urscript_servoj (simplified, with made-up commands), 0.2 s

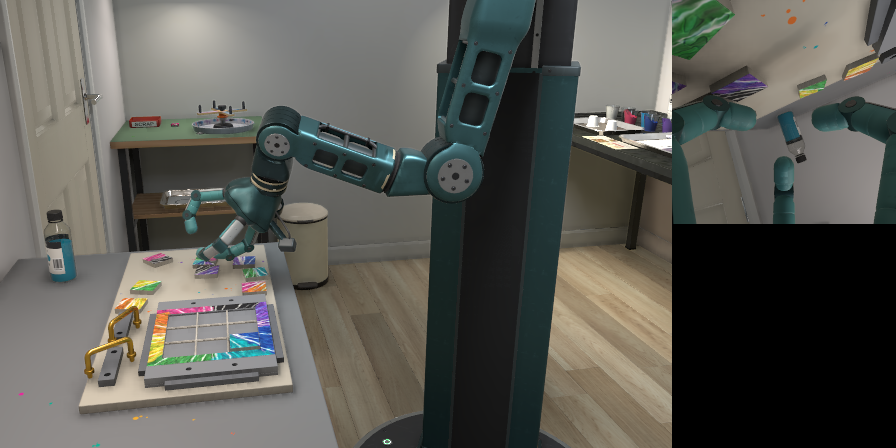R joints 70 6 105 -21 -95 -30, 204 -449 776, 28 -71 -65, 71 -30 63, 50, tips 0 -33 139, 29 17 138, -29 17 138. Torso joints 613. Base. Camera 1083 68 1150, -90 -29 -32, -30 95 -1
servoj([1.2236, 0.0963, 1.8326, -0.3610, -1.6541, -0.5321])
rq_move(168)
set_thumb([0.000, -0.033, 0.139])
set_index([0.029, 0.017, 0.138])
set_middle([-0.029, 0.017, 0.138])
set_torso([0.613])
set_base([0.000, 0.000, 0.0000])

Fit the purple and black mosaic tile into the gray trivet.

servoj([1.2059, 0.1182, 1.8178, -0.3052, -1.7385, -0.2449])
rq_move(167)
set_thumb([0.000, -0.034, 0.138])
set_index([0.029, 0.016, 0.138])
